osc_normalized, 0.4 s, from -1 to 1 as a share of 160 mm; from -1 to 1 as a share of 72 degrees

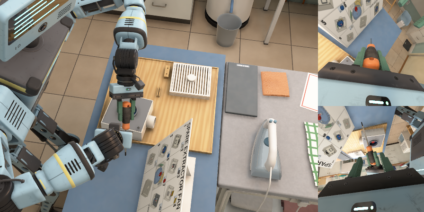R 444 -184 300, -7 66 -75, -99 -11 1, 50. L 440 -69 237, 12 -59 -80, -84 -48 23, 33. Base. Camera 686 -894 1434, -9 60 -80, 98 21 4

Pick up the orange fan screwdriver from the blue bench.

[0.001, -0.007, 0.009, 0.006, 0.001, 0.000, 0.09, 0.061, 0.146, 0.035, 0.103, 0.306, 0.479, 1.00, 0.000, 0.000, 0.000]
